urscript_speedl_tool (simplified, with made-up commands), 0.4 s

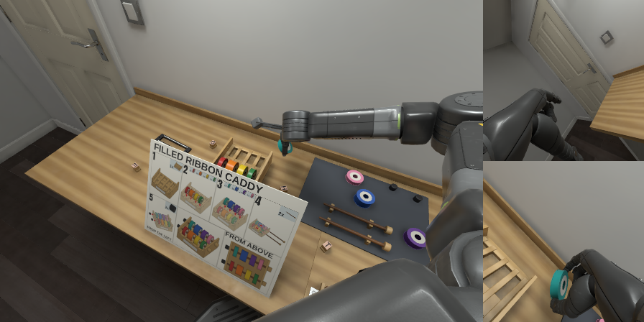R 152 540 523, 4 100 8, 24 -8 97, 34, tips 14 13 125, 14 79 125, 7 45 63, -10 43 56, -22 41 51. L -622 334 172, -20 82 53, 28 57 -77, 72, tips 15 12 123, 15 -105 124, 6 -44 74, -10 -40 66, -22 -39 60. Base. Head -20 50. Camera 669, 0 77 64, 100 0 0

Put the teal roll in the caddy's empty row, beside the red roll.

right: speedl(in_tool([0.277, -0.006, 0.028, 0.02, 0.81, 0.27]), a=5)
right: rq_move(205)
right: set_thumb([0.000, 0.000, 0.000])
right: set_index([0.000, 0.000, 0.000])
right: set_middle([0.000, 0.000, 0.000])
right: set_ring([0.000, 0.000, 0.000])
right: set_little([0.000, 0.000, 0.000])
left: speedl(in_tool([-0.001, 0.000, 0.001, 0.00, 0.00, 0.00]), a=5)
left: rq_move(65)
left: set_thumb([0.000, 0.000, 0.000])
left: set_index([0.000, 0.000, 0.000])
left: set_middle([0.000, 0.000, 0.000])
left: set_ring([0.000, 0.000, 0.000])
left: set_little([0.000, 0.000, 0.000])
set_base([0.000, 0.000, 0.000])
set_head([0.00, 0.00])
